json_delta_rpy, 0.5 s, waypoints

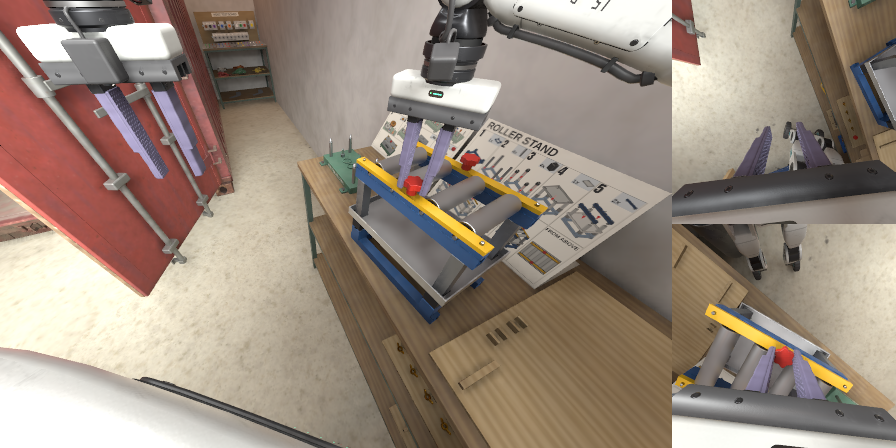R 514 -25 293, -1 0 -100, 34 94 0, 32. L 381 341 346, 0 0 -100, 39 -92 0, 46. Base. Head 15 45. Camera 148 22 531, 68 19 -71, 27 -96 0

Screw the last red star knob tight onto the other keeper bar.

{"right": {"position": {"x": -0.5, "y": -0.5, "z": 0.4}, "rotation": {"roll": -0.2, "pitch": -0.5, "yaw": -61.2}, "grip": 0.00}, "left": {"position": {"x": -0.9, "y": 0.2, "z": -0.4}, "rotation": {"roll": 0.3, "pitch": -0.5, "yaw": 0.3}}}
